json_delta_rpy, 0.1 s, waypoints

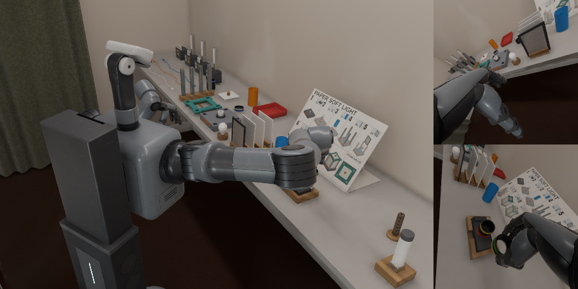R 511 -409 145, 0 -1 -100, 97 26 0, 43, tips 16 17 123, 26 77 125, 6 76 124, -13 42 57. L 457 207 170, 0 0 -100, -100 0 0, 96, tips 17 13 122, 29 -106 123, 6 -107 125, -18 -107 121. Base. Camera -591 -727 902, 72 47 -51, 55 -84 0

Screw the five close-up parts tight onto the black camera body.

{"right": {"position": {"x": 4.8, "y": 8.2, "z": 3.6}, "rotation": {"roll": 0.1, "pitch": 0.1, "yaw": 9.9}, "grip": 0.30, "thumb": {"thumb_x": 1.5, "thumb_y": 19.6, "thumb_z": -4.0}, "index": {"index_x": -1.0, "index_y": -11.0, "index_z": -1.8}, "middle": {"middle_x": 0.0, "middle_y": -8.7, "middle_z": -2.7}, "ring": {"ring_x": 0.2, "ring_y": -0.3, "ring_z": 0.1}}, "left": {"position": {"x": -0.1, "y": 0.1, "z": 0.0}}, "base": {"forward": 0.1, "left": 0.0, "turn_left": 0.0}}
